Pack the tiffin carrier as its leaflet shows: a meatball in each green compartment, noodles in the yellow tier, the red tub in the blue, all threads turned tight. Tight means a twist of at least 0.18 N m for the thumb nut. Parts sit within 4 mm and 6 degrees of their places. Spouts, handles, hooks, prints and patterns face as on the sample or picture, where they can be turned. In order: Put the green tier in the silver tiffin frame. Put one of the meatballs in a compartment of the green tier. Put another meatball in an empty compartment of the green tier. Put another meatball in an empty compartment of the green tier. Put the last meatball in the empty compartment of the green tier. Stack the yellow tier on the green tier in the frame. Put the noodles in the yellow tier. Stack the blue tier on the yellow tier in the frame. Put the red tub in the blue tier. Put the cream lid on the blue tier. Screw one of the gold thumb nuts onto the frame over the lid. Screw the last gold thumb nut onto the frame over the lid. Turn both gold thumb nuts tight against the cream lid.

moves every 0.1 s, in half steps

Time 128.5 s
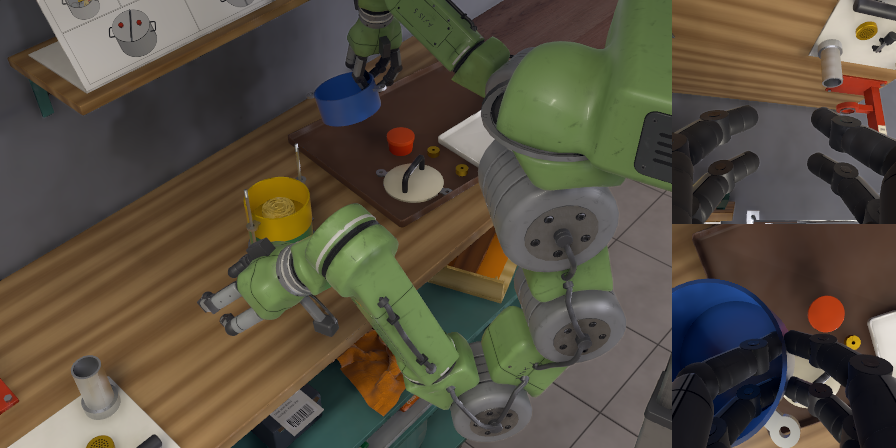C543 R506698567493597521592498540000t518495646i518507646m482506645r482494645e564670509 L457683419437567541446500416036t518526647i518474646m482474646r482526646e536707396

R493446406488446504500
R479456405490448506500
R463464407492448506500e499486476
R446470412492446508500
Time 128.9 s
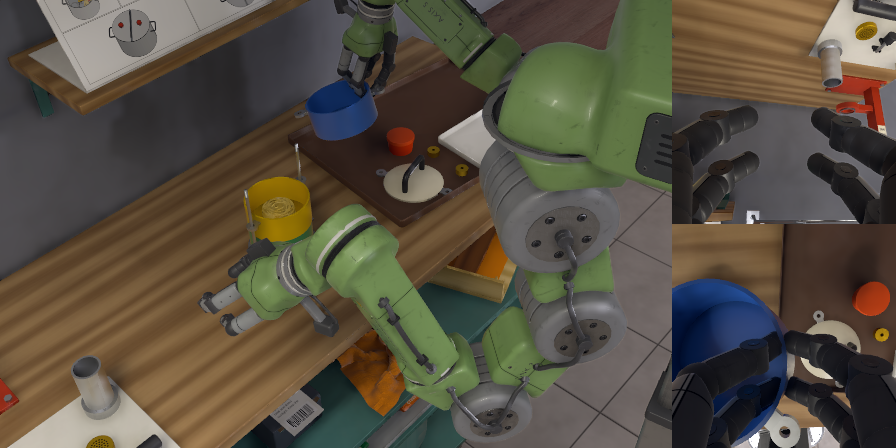C543 R499689547482598511570505571000t518495646i518507646m482506645r482494645e567665502 L458683419437567541446500416036t518526647i518474646m482474646r482526646e536707396

R432472422494446510500
R420480436496448512500
R410488445498448514500
R405500455498448516500
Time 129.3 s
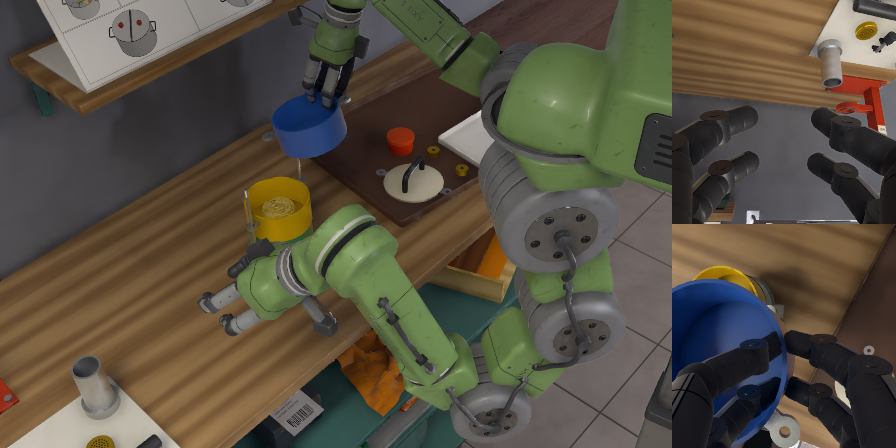C543 R481686533473596500537511592000t518495646i518507646m482506645r482494645e560663501 L457683419437567541446500416036t518526647i518474646m482474646r482526646e536707396

R403512467499448518500
R409530477501450520500
R420552486503450520500
R444560490503458520500
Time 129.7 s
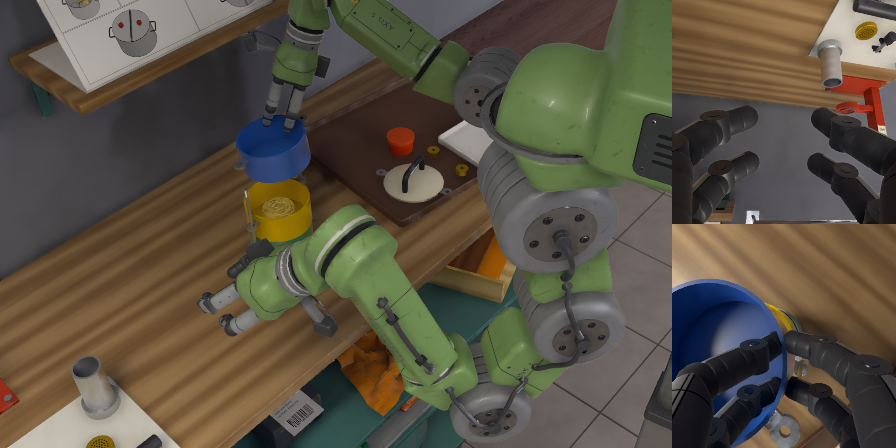C543 R463694529464593489500512599000t518495646i518507646m482506645r482494645e550665504 L457683419437567541446500416036t518526647i518474646m482474646r482526646e536707396

R472554497504470516500
R494536500502482512500
R502516500
hold
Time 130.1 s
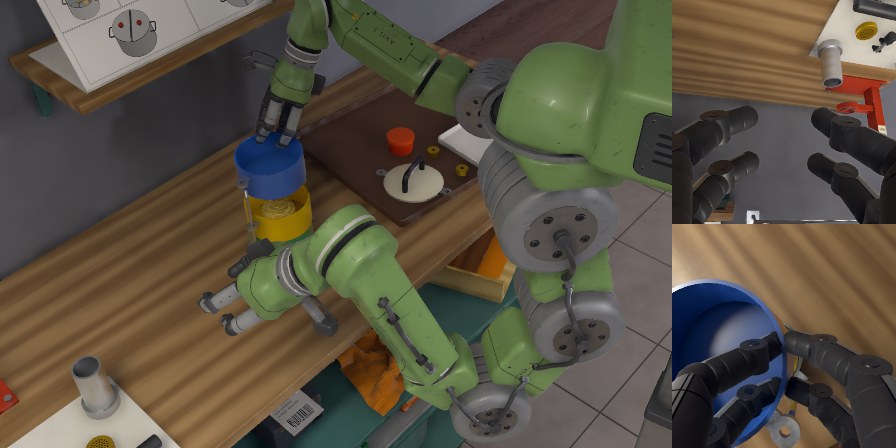C543 R460701528459590486488510599000t518495646i518507646m482506645r482494645e551671504 L457683419437567541446500416036t518526647i518474646m482474646r482526646e536707396

hold
hold
hold
R502504500498500500500
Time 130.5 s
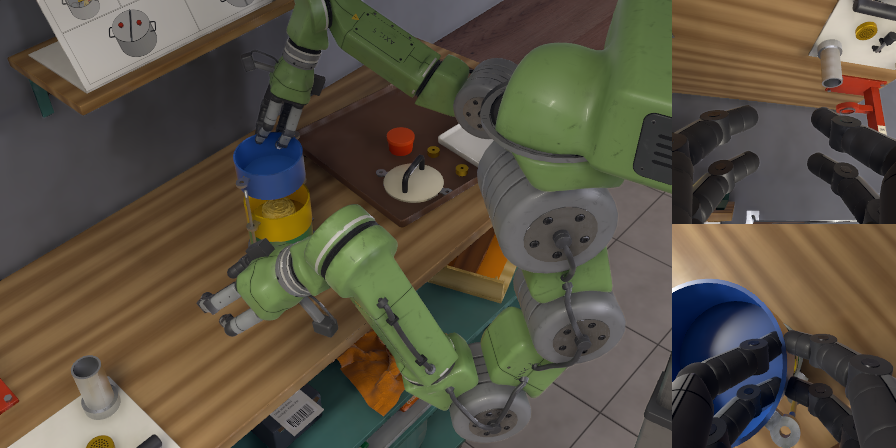C543 R460701528459590486488510599000t518495646i518507646m482506645r482494645e551671504 L457683419437567541446500416036t518526647i518474646m482474646r482526646e536707396

R504510500496498502500
R504514502494498502500
R504512502
hold
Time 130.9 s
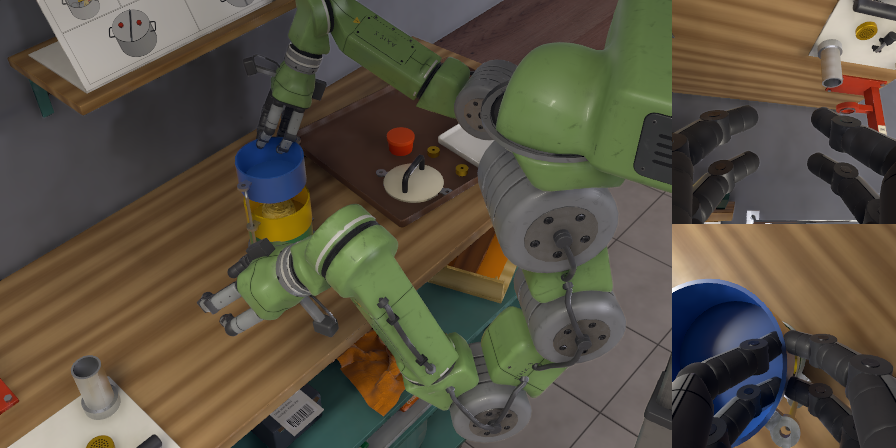C543 R460704528458589483487513598000t518495646i518507646m482506645r482494645e551672505 L457683419437567541446500416036t518526647i518474646m482474646r482526646e536707396

hold
hold
R504502498
R504506500
R502508500
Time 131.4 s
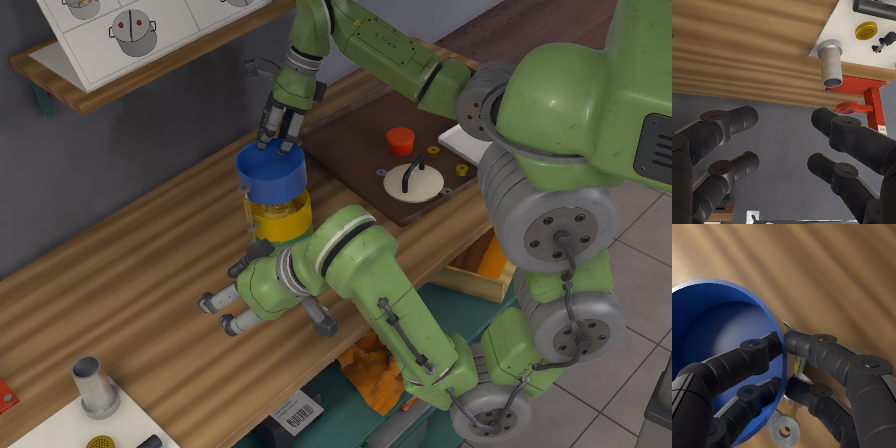C543 R460705528458589483487513598000t518495646i518507646m482506645r482494645e551672505 L457683419437567541446500416036t518526647i518474646m482474646r482526646e536707396

R502508500
R502510498
R502510498
hold
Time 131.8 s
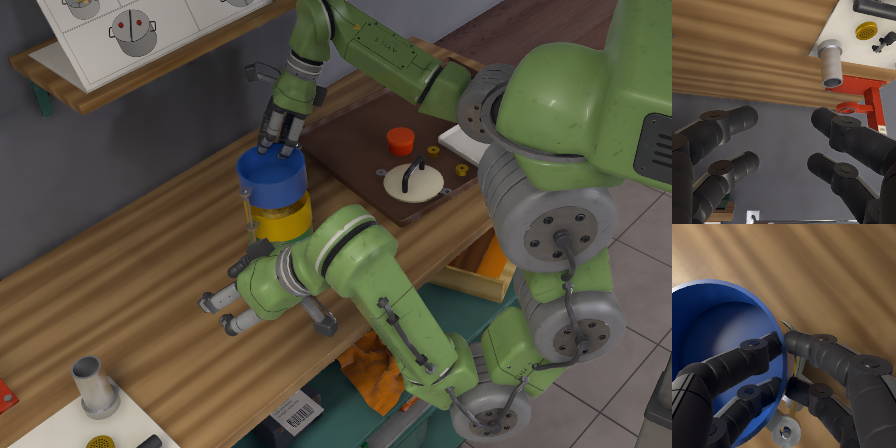C543 R460707528459589483487513598000t518495646i518507646m482506645r482494645e552674505 L457683419437567541446500416036t518526647i518474646m482474646r482526646e536707396

R504500500
hold
R502498500
R502500500
R502514500
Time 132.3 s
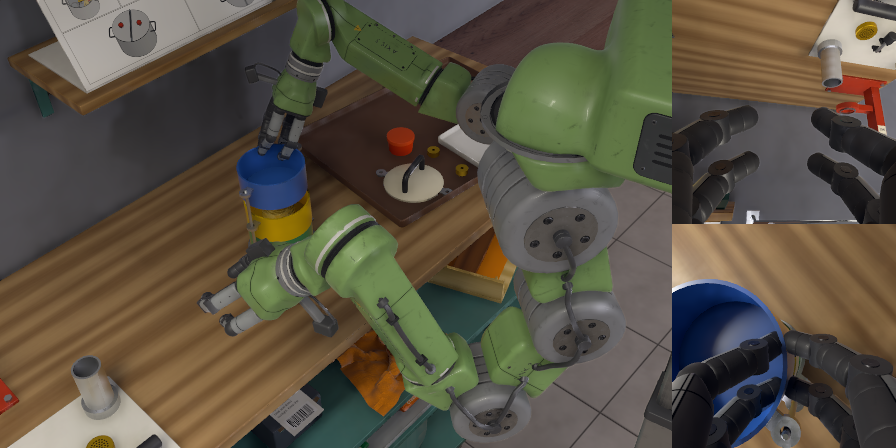C543 R460707528458589483487513598000t518495646i518507646m482506645r482494645e552674505 L457683419437567541446500416036t518526647i518474646m482474646r482526646e536707396

R502528500498500500500
R504528498
R504526498i500464475m500466477
R500510500500500502500
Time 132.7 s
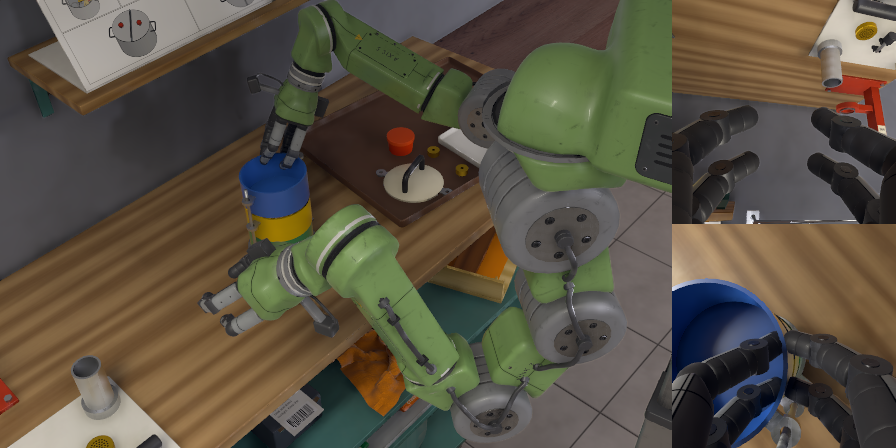C543 R460713528459589482487514598000t518495646i518507646m482506645r482494645e552676505 L457683419437567541446500416036t518526647i518474646m482474646r482526646e536707396

hold
hold
hold
Rt501521488i500471483m500473484r500527483
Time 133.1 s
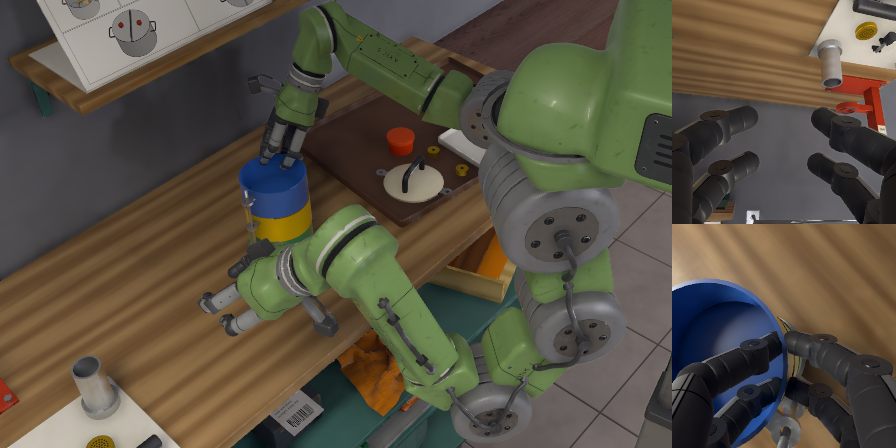C543 R460713528458589482487513598000t518495646i518507646m482506645r482494645e553676505 L457683419437567541446500416036t518526647i518474646m482474646r482526646e536707396

Rt500507497i500489496m500490496r500510496
Rt500499500i500501500m500501500r500499500
Rt500499500r500499500
Rt500499499i500502499m500501499r500499499
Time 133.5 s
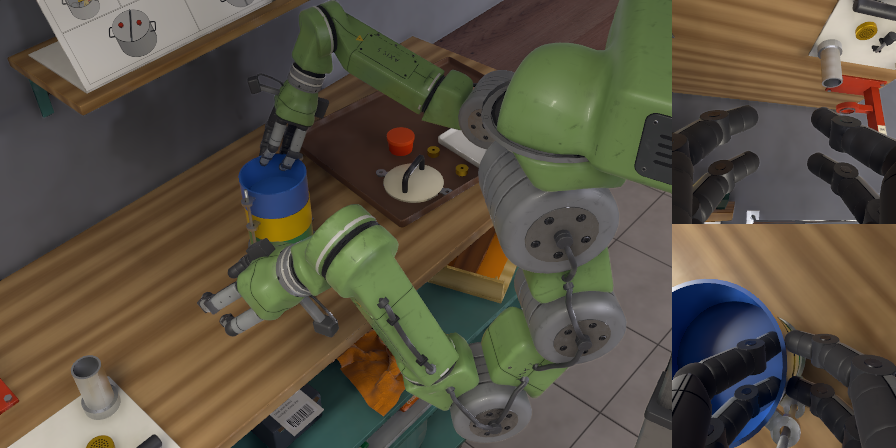C543 R460713528458589482487514598000t518493647i518509647m482508646r482492646e553676505 L457683419437567541446500416036t518526647i518474646m482474646r482526646e536707396

Rt500498499i500502499m500502499r500499499
Rt500494500i500505500m500506500r500495500
Rt501492500i500506500m500508501r500493500
Ri500504501r500493501
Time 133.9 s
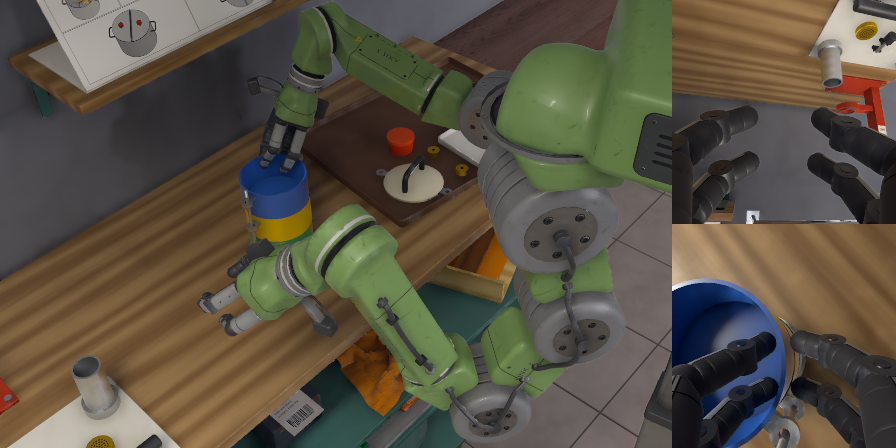C543 R460713528458589482487514598009t518487646i518512646m482513645r482488646e553676505 L457683419437567541446500416036t518526647i518474646m482474646r482526646e536707396

R502498498t501498500m500502501r500498501
R502496498
R502486500
R502474500
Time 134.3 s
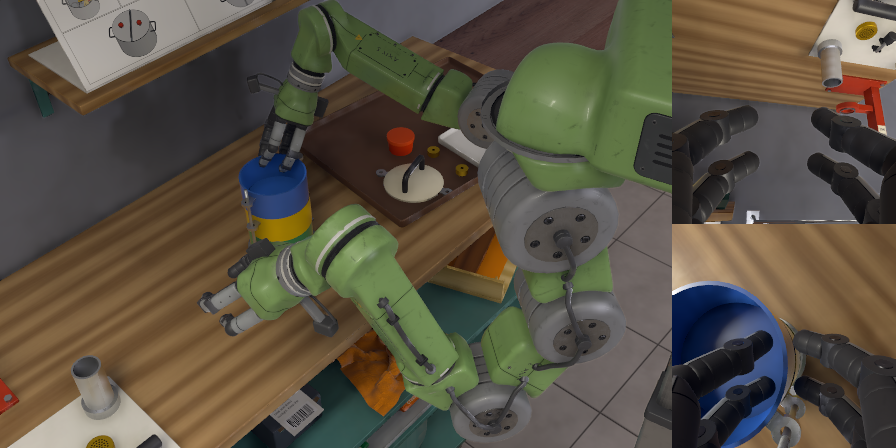C543 R460711528458589482487514598013t519485646i518514647m482515646r482486647e553676505 L457683419437567541446500416036t518526647i518474646m482474646r482526646e536707396

R502466500
R502462500
R502464498
R504472500
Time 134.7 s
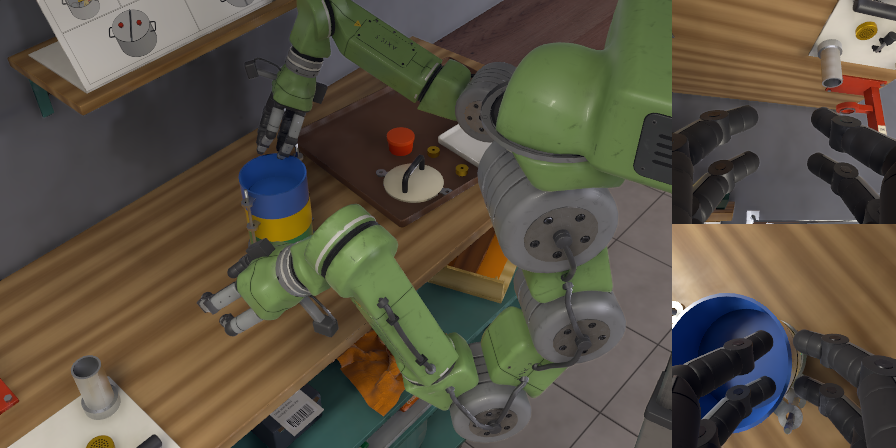C543 R460704528458589482487514598013t519485646i518514647m482515646r482486647e552673505 L457683419437567541446500416036t518526647i518474646m482474646r482526646e536707396

R502482500
hold
R502498498
hold
R504496500t500497500i500503500m500503500r500497500
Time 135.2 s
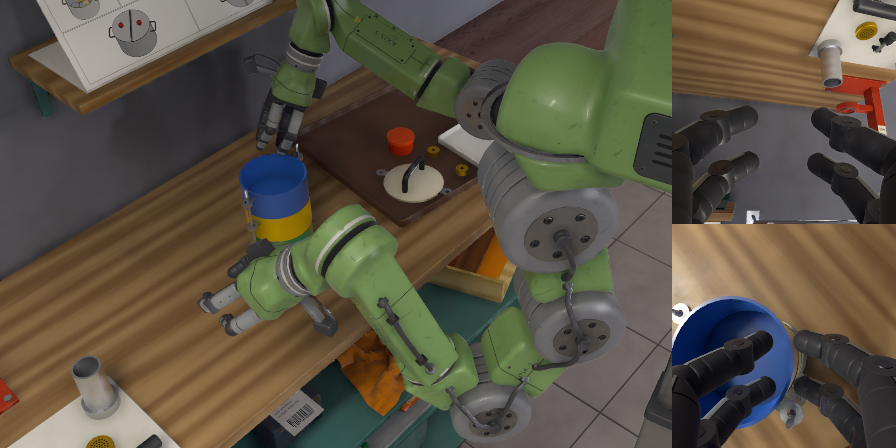C543 R460703528458589482487514598013t519485646i518514647m482515646r482486647e551672505 L457683419437567541446500416036t518526647i518474646m482474646r482526646e536707396

R508484504t500491500i500509500m500508500r500491500
R518474513500502498500t500486500i500514500m500514500r500486500
R537480533500506492500t500483500i500517500m500517500r500483500
R557496550500510488500t500483500i500519500m500519500r500481500
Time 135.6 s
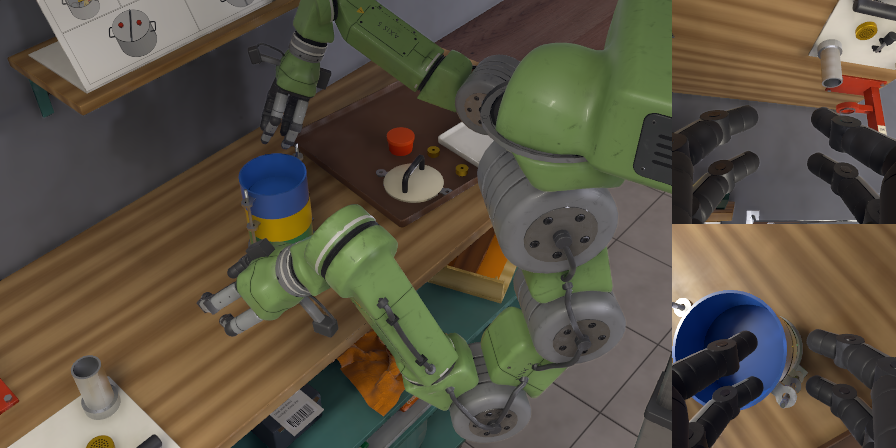C543 R464699532460590483489514598038t519472647i518526647m482526646r482474647e552670507 L457683419437567541446500416036t518526647i518474646m482474646r482526646e536707396

R570512562500514486500t500487500i500515500m500515500r500485500
R576522566500516484500m500509500
R576526566501516482500
R574526564501516482500
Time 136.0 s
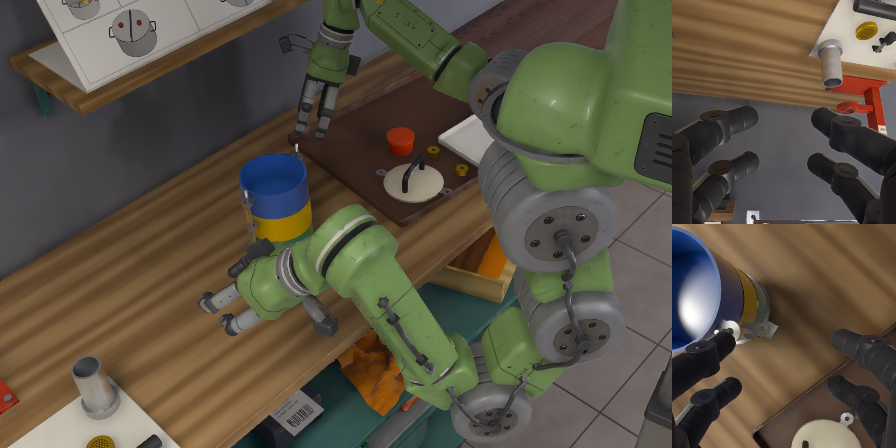C543 R479704546469594487502514599065t519459647i518541647m482540646r482459647e558670511 L457683419437567541446500416036t518526647i518474646m482474646r482526646e536707396

R574526564501516482500
R574526566503514482500
R574526566502514484500
R576526566502516484500
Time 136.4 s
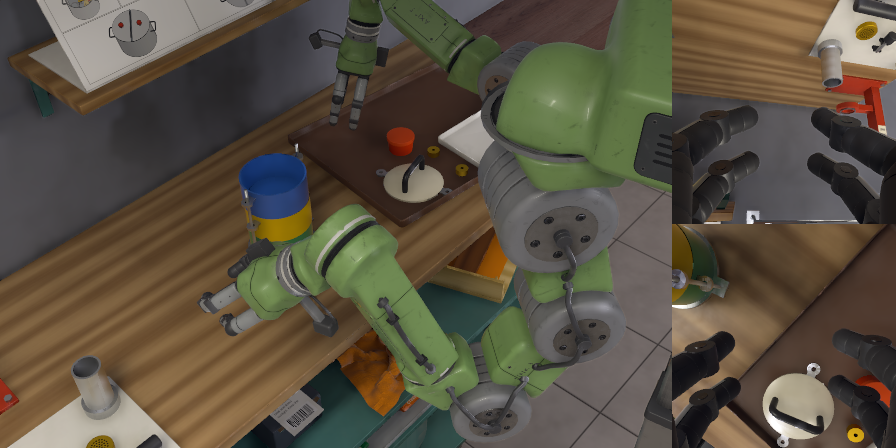C543 R495710560479597491514512598066t519459647i518541647m482540646r482459647e563670515 L457683419437567541446500416036t518526647i518474646m482474646r482526646e536707396

R576526564504518484500
R574526564504516484500
R572528564504516484500
R570532562504516484500
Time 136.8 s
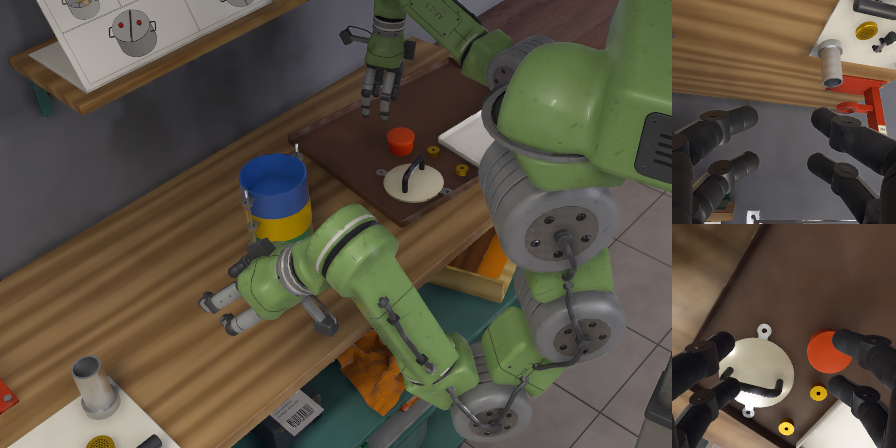C543 R511716575489599495528508596066t519459647i518541647m482540646r482459647e566669520 L457683419437567541446500416036t518526647i518474646m482474646r482526646e536707396

R555550548506516484500
R537564531506514486500
R518562515506512490500
R506546504504508494500
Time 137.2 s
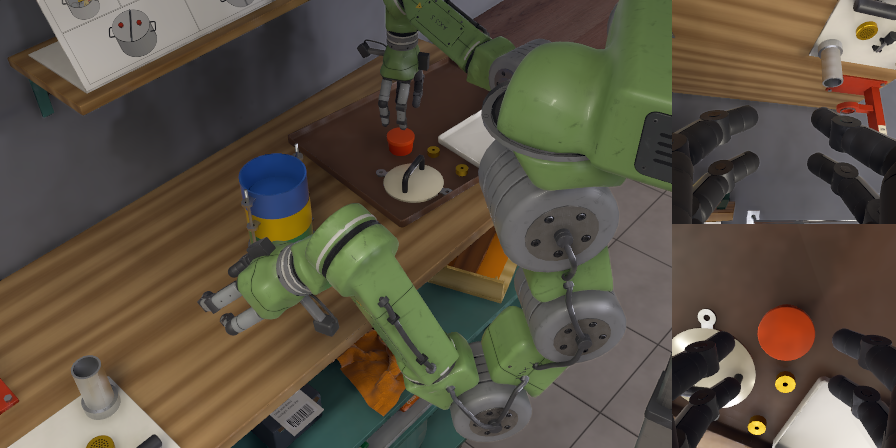C543 R520728583498600499538502592066t519459647i518541647m482540646r482459647e568673522 L457683419437567541446500416036t518526647i518474646m482474646r482526646e536707396

R500524496502504496500
R500506496
hold
hold
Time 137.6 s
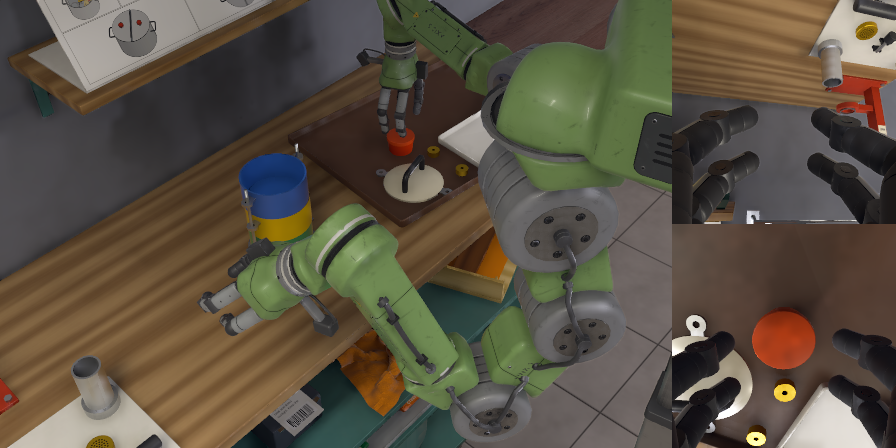C543 R520731582500600500540500592066t519459647i518541647m482540646r482459647e567675522 L457683419437567541446500416036t518526647i518474646m482474646r482526646e536707396

R500514498
R500530498
R500538498
R500538498
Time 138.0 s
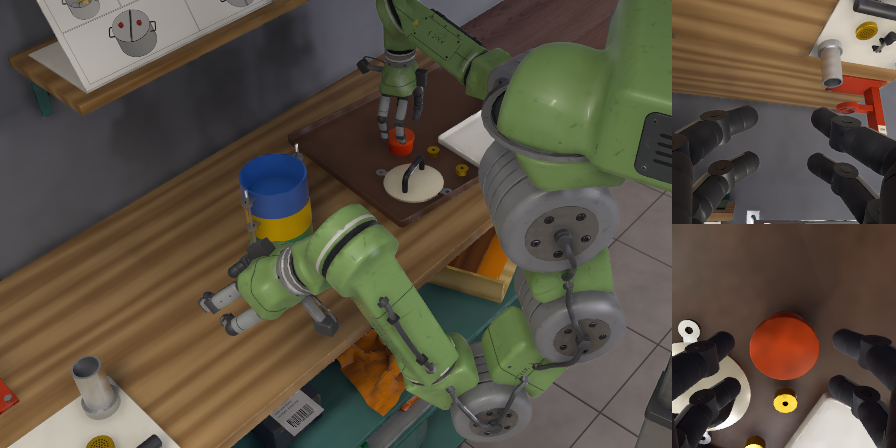C543 R520736582500600500540500592066t519459647i518541647m482540646r482459647e567677522 L457683419437567541446500416036t518526647i518474646m482474646r482526646e536707396

R500532498
R502520498
R502508498
R502502498
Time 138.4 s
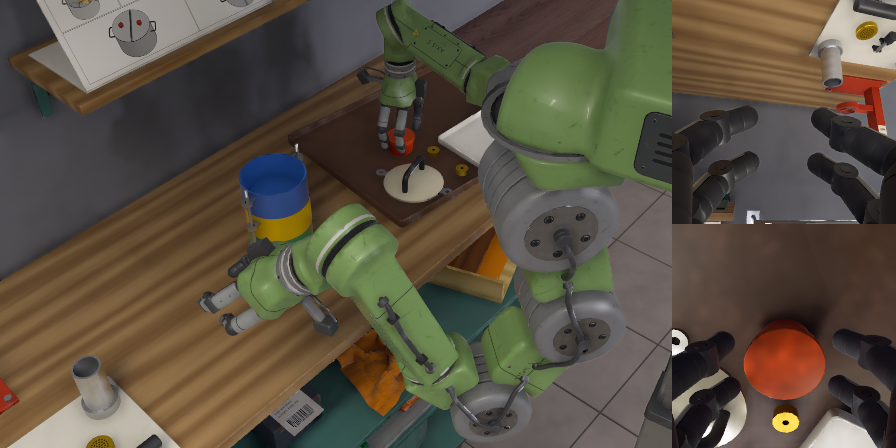C543 R519741582500600500540500592066t519459647i518541647m482540646r482459647e567679522 L457683419437567541446500416036t518526647i518474646m482474646r482526646e536707396

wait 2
Rt500503500i500497500m500497500r500503500
Rt500509500i500492500m500492500r500508500
Rt500512500i500488500m500488500r500512500
Rt500512500i500488500m500488500r500512500
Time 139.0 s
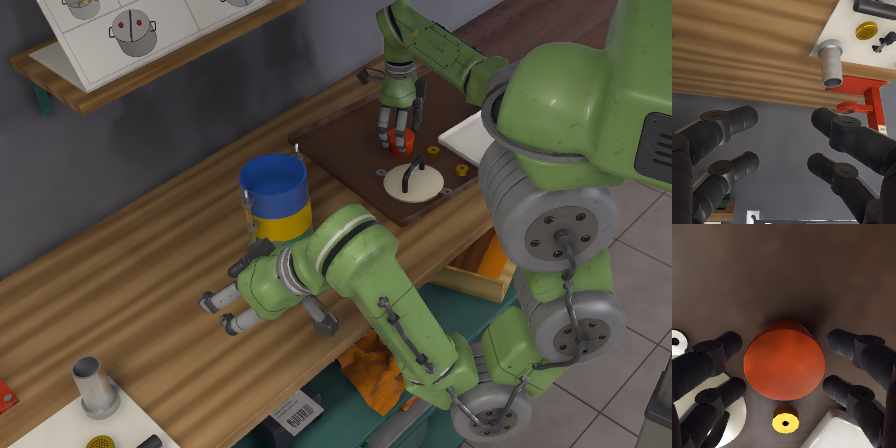C543 R519742582500600500540500592052t519467647i518535647m482534647r482465647e567679522 L457683419437567541446500416036t518526647i518474646m482474646r482526646e536707396

Rt500502500i500497500m500498500r500503500
Rt500505499i500493498m500493499r500507498
R500496498i500493498
R498480494t500506499m500493499r500507499
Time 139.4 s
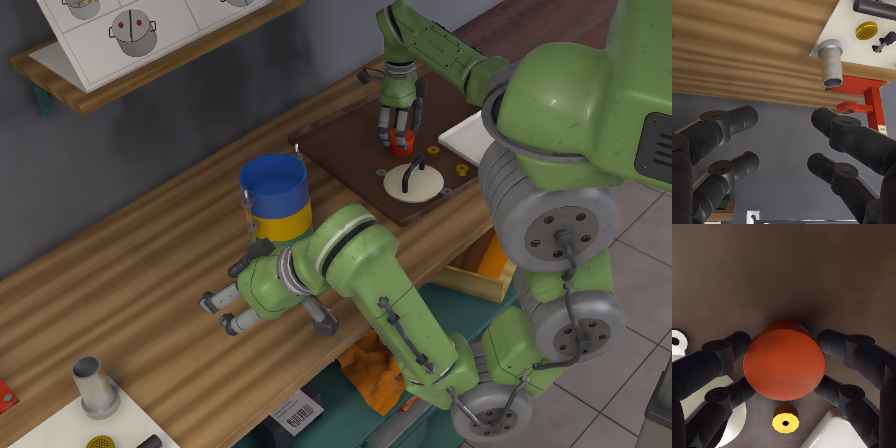C543 R519742582500600500540500592043t519471647i518530647m482529646r482471646e567679522 L457683419437567541446500416036t518526647i518474646m482474646r482526646e536707396

R492458488502498500500i500493499
R475442469502494500500
R457432449500490500500
R448432434500486500500
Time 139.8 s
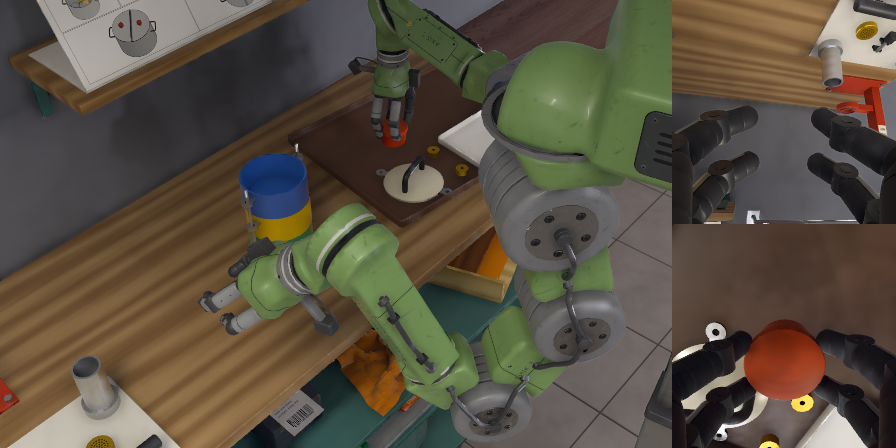C543 R514731576500600501536499593042t519472647i518530647m482529647r482472647e565676518 L458683419437567540446500416036t518526647i518474646m482474646r482526646e536707396

R442434430500486500500
R440438428498486500500
R438438428498486500500
R438438428498488500500
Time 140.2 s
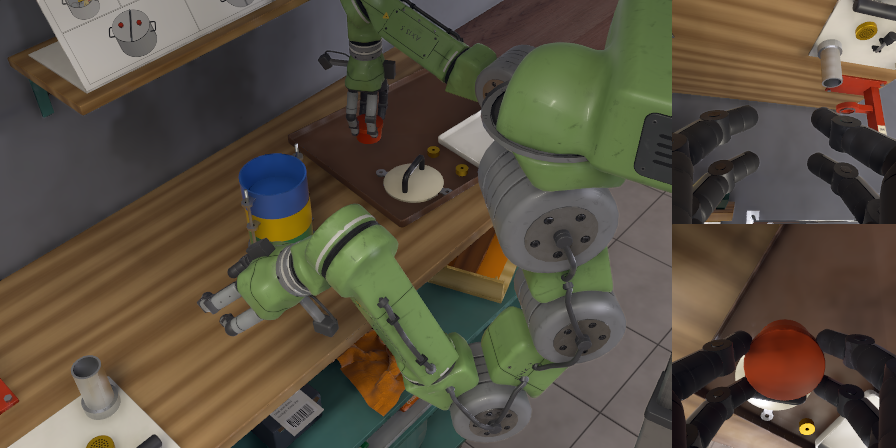C543 R501717561500600501526499597042t519472647i518530647m482529647r482472647e560669513 L457683419437567540446500416036t518526647i518474646m482474646r482526646e536707396

R440438428500488500500
R440436428500486500500
R442438428498486500500
R442438430498486500500
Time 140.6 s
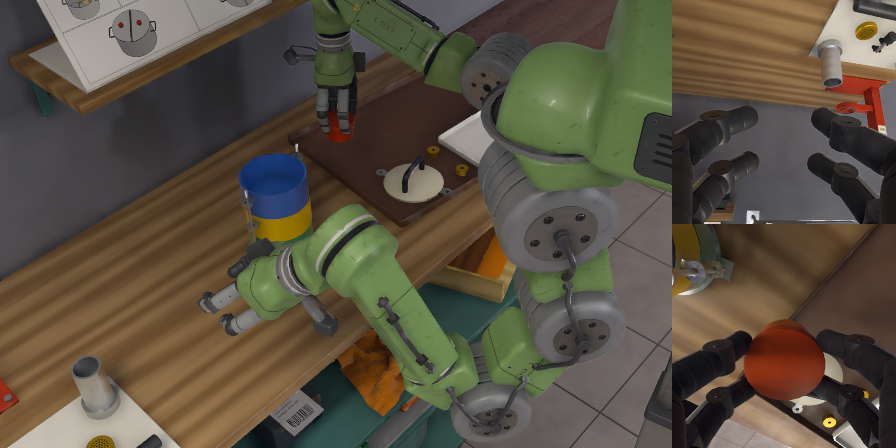C543 R488704546500600501516499599042t519471647i518530647m482529647r482472647e552661508 L457683419437567541446500416036t518526647i518474646m482474646r482526646e536707396

R440438430500486500500
R440438428500486500500
R440440426500486502500
R438448426500488502500e457440473
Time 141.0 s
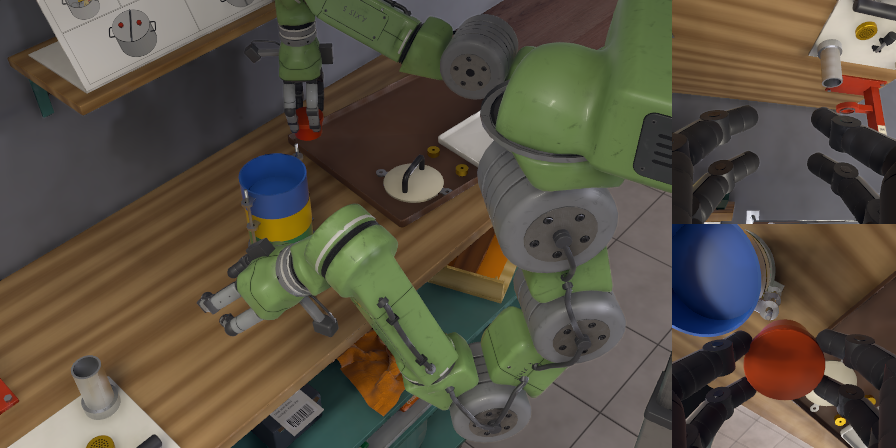C543 R475692531500600501506499600042t519472647i518530647m482529647r482472647e544650502 L457683419437567540446500416036t518526647i518474646m482474646r482526646e536707396

R436462424498488500500
R442500430498488500500
R452536443500490502500
R473552465
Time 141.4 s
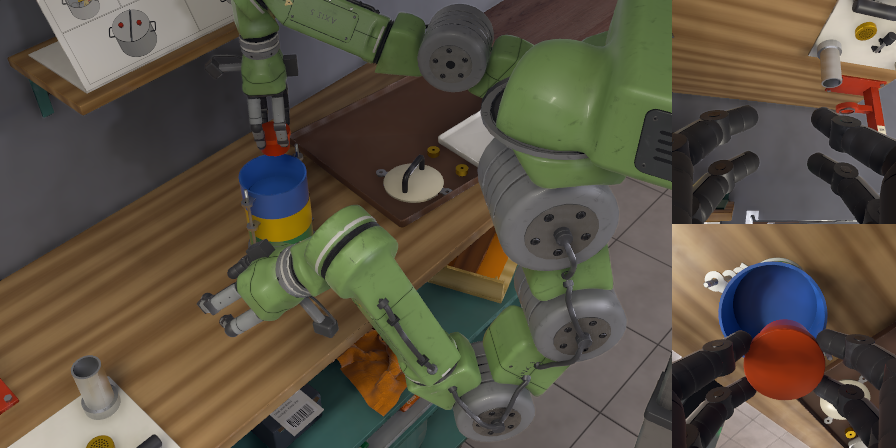C543 R462691516501600500498500600042t519471647i518530647m482529647r482472647e535645497 L457683419437567541446500416036t518526647i518474646m482474646r482526646e537707397

R492546488
R502528500
R504508502
hold
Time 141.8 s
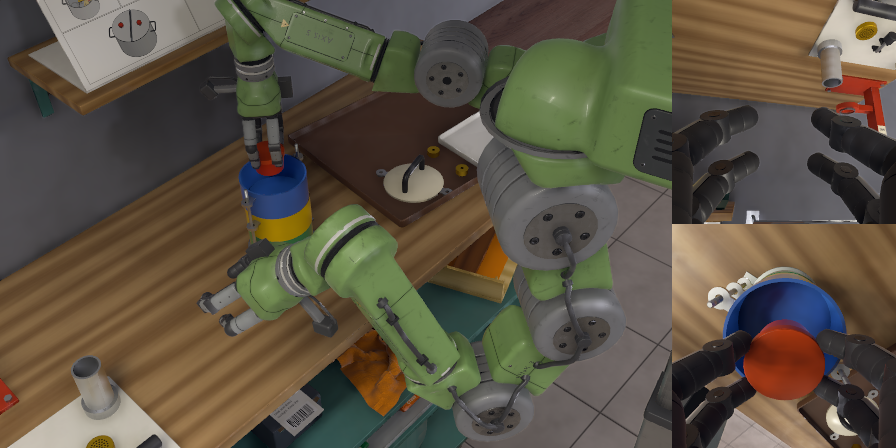C543 R460697514500600500497500600042t519471647i518530647m482529647r482472647e534649496 L457683419437567541446500416036t518526647i518474646m482474646r482526646e537707396

hold
hold
hold
hold
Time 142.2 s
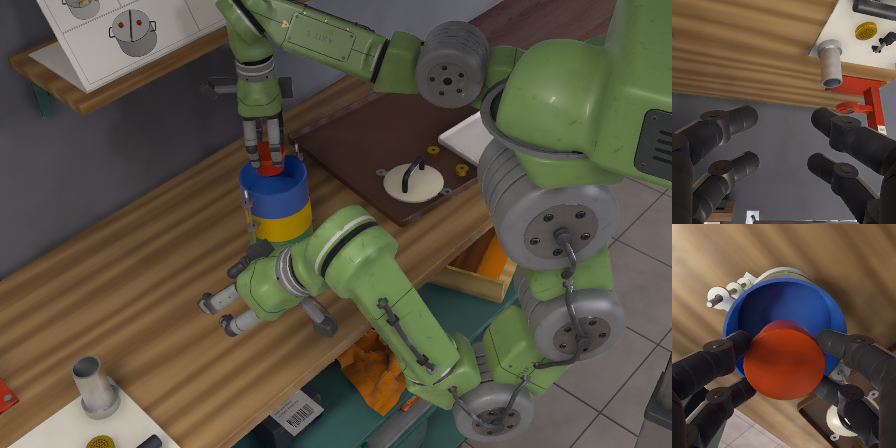C543 R460697514500600500497500600042t519471647i518530647m482529647r482472647e534650496 L457683419437567541446500416036t518526647i518474646m482474646r482526646e537707396

R506500502
hold
R504498500
hold
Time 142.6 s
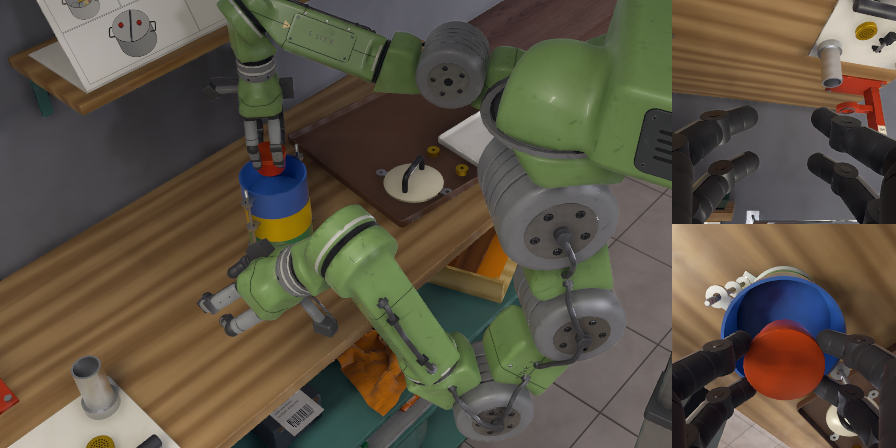C543 R461698515500600500497500600042t519471647i518530647m482529647r482472647e534650496 L457683419437567541446500416036t518526647i518474646m482474646r482526646e537707396

hold
R504512500
R506528500500498500500
R506538500
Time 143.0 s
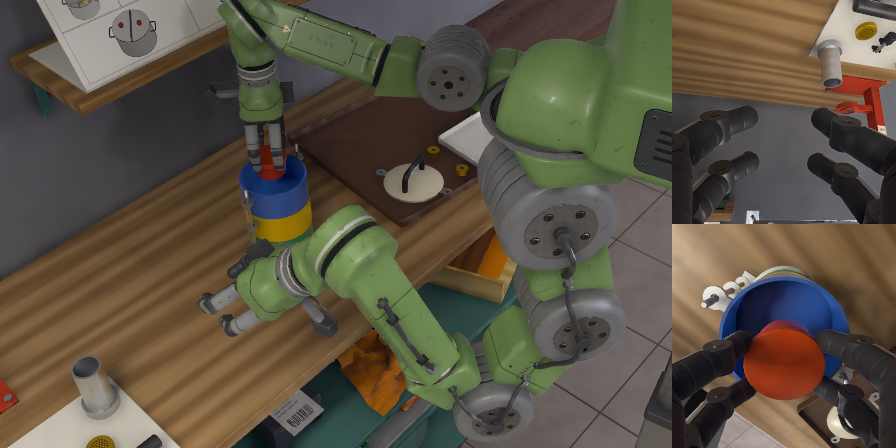C543 R461701515500600500497500600042t519471647i518530647m482529647r482472647e535652496 L457683419437567541446500416036t518526647i518474646m482474646r482526646e537707396

R504538500
R504538500
R504536500
R504528500
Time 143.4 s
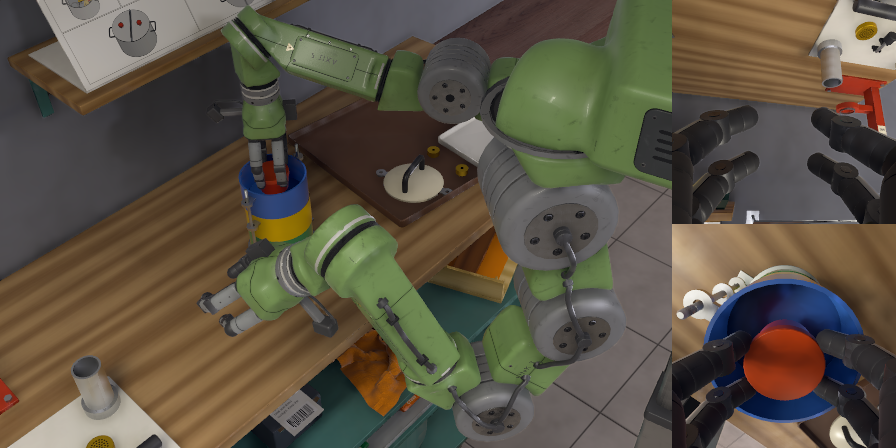C543 R461709515500600500496500600042t519471647i518530647m482529647r482472647e535657496 L457683419437567541446500416036t518526647i518474646m482474646r482526646e537707396

R502518500
R502506500
hold
hold
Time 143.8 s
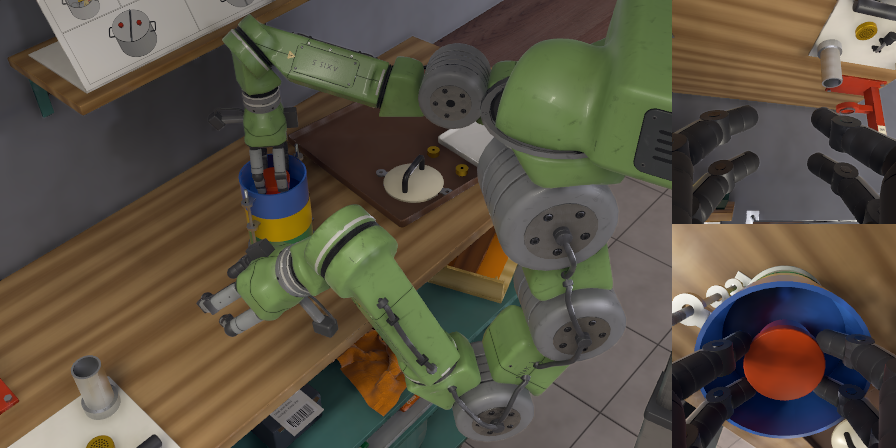C543 R461712515500600500496500600043t519471647i518530647m482529646r482471647e535659496 L457683419437567541446500416036t518526647i518474646m482474646r482526646e537707396

Rt500502499i500497499m500497499r500503499
Rt500499500i500499500m500499500r500501500
Ri500501500m500501500r500499500
Rt500499500i500502500m500502500r500498500
Rt500498500i500503500m500503500r500498500
Rt500497500i500503500m500503500r500497500
Rt500495500i500505500m500505500r500494500
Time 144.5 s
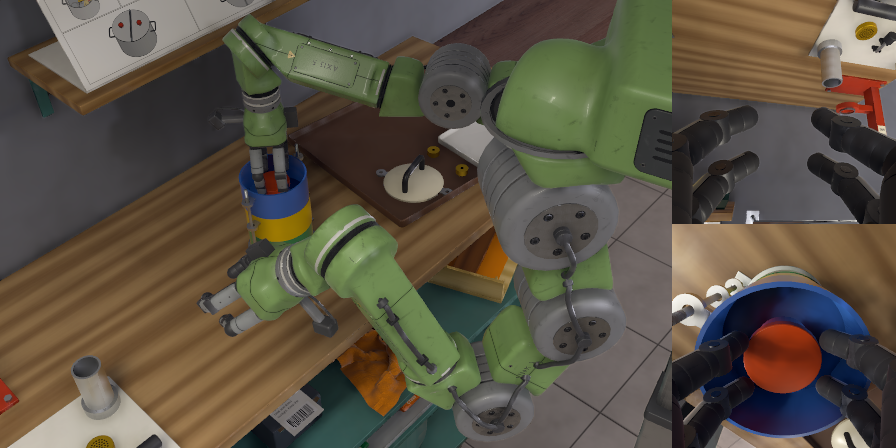C543 R461711515500600500496500600048t519468647i518533647m482532647r482469647e535659496 L457683419437567541446500416036t518526647i518474646m482474646r482526646e537707396

Ri500504500m500504500
Rr500495500
Ri500503500m500502500r500496500
R504494500m500502500r500496500
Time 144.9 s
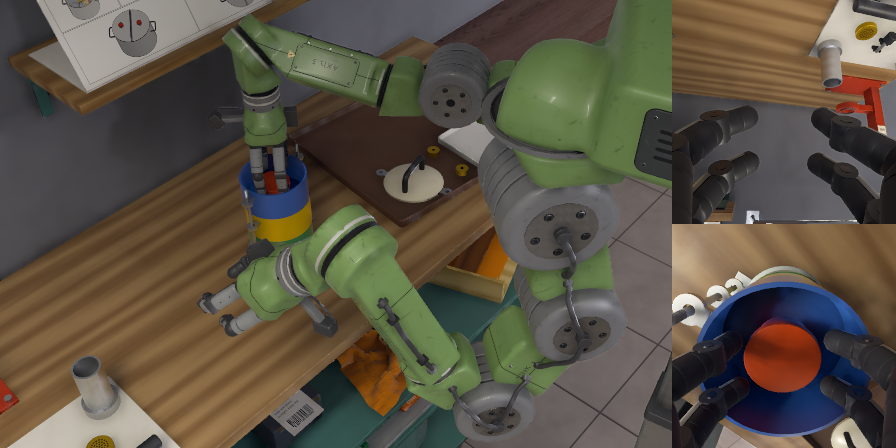C543 R461711515500600500496500600055t519465647i518535647m482535647r482466647e535658496 L457683419437567541446500416036t518526647i518474646m482474646r482526646e537707396

R504482500r500496500
R502472500i500501500m500501500
R502468500i500499500r500500499
R504476498i500498500r500501500
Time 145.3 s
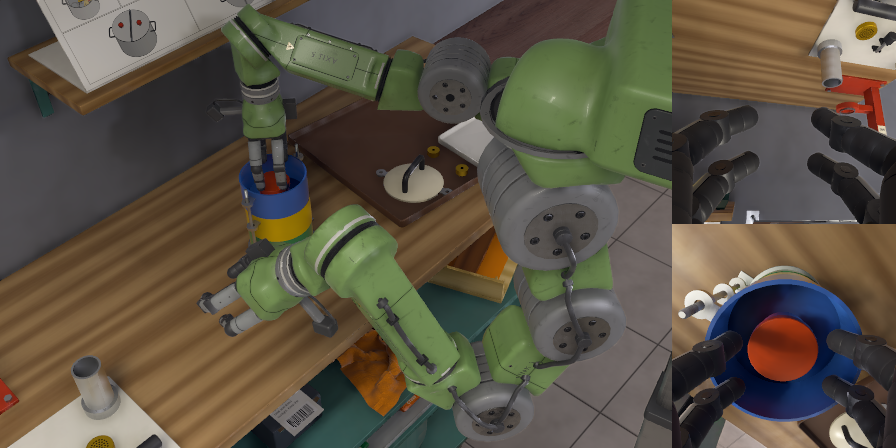C543 R461707515500600500496500600056t519465647i518537647m482536647r482463647e535656496 L457683419437567541446500416036t518526647i518474646m482474646r482526646e537707396

Rr500502500
hold
hold
R502498502
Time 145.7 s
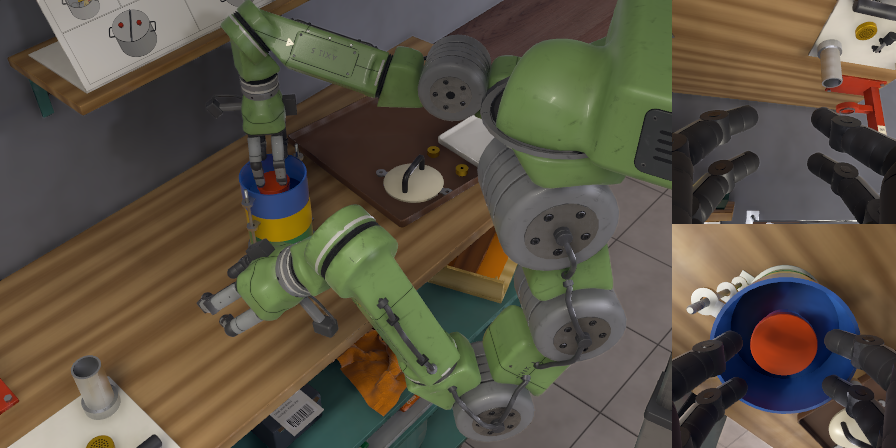C543 R461705514500600500496500600055t519465647i518536647m482536647r482464646e535655496 L457683419437567541446500416036t518526647i518474646m482474646r482526646e537707396

hold
hold
R506482500500502500500t500506500i500494500m500494500r500505500
R512464504502508500500t500511500i500489500m500489500r500511500
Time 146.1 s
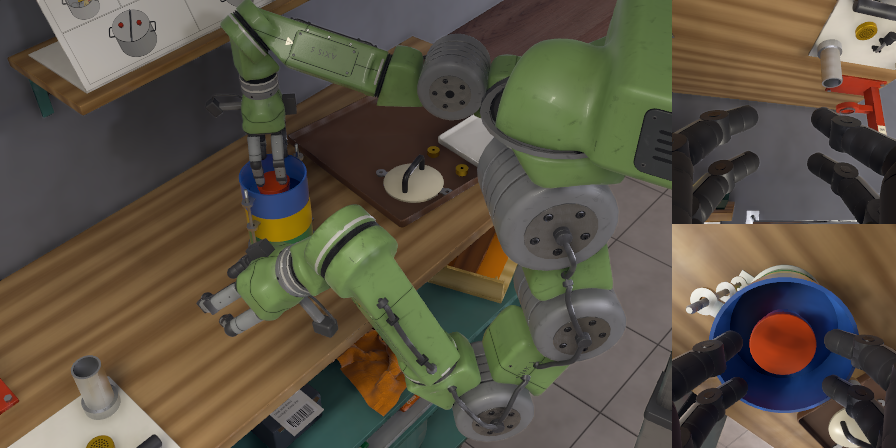C543 R461704514500600500497500600053t519466647i518535647m482535647r482465647e535654496 L457683419437567541446500416036t518526647i518474646m482474646r482526646e537707396

R530452515506526498500t500512500i500488500m500488500r500512500
R549454523512546494500t500504499i500494499m500495499r500505499
R565470532516556494500t500515495i500479493m500479493r500521493
R575488538518560497500t500502500i500497500m500497500r500503500
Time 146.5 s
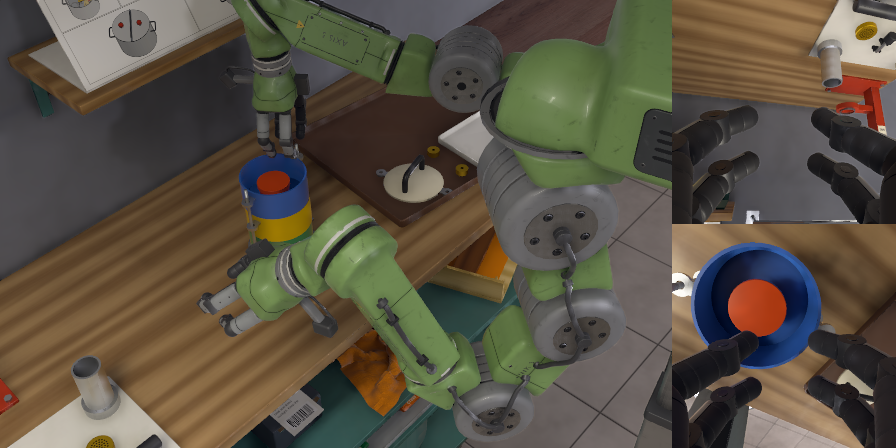C543 R470696519503600508525492597028t519477645i518522645m482523645r482478645e540652495 L457683419437567541446500416036t518526647i518474646m482474646r482526646e537707396

R581502542518562497500t500509498i500488497m500488497r500512497
R581510544520562497500t500495502i500507503m500506503r500493503
R581514542520562499500r500495502
R581516542522562501500
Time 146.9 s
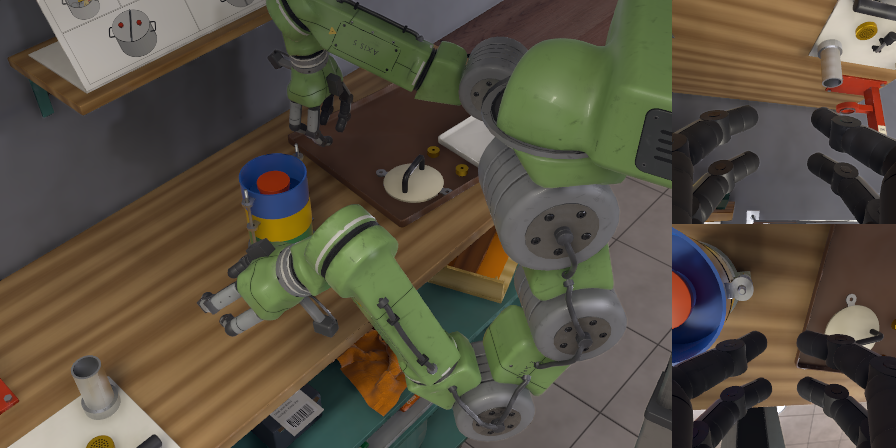C543 R486697528509598518564480574022t519480646i518519646m482519645r482481645e551657495 L457683419437567541446500416036t518526647i518474646m482474646r482526646e536707396

R581518542524560503500
R579520540524560505500
R579528540526560507500
R575536538526560509500
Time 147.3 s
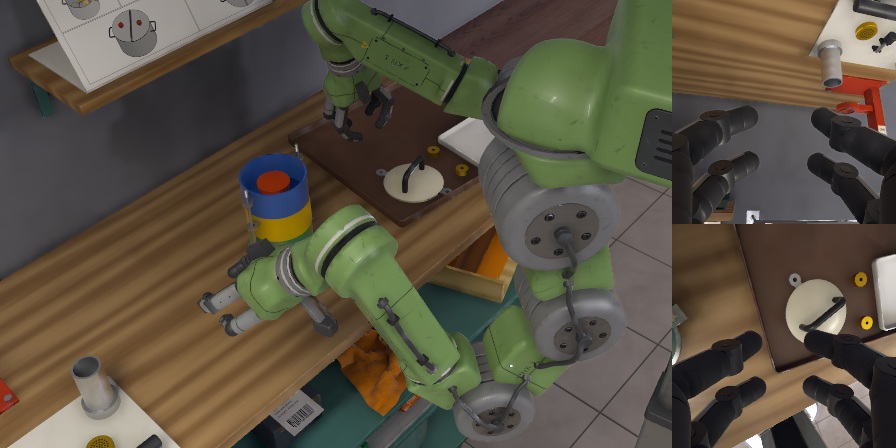C543 R503702537515594529590474536027t519478646i518522646m482521646r482478646e562665493 L457683419437567541446500416036t518526647i518474646m482474646r482526646e536707396

R571546536528558511500
R565554534528556511500
R555564528530556513500
R543572523530554515500
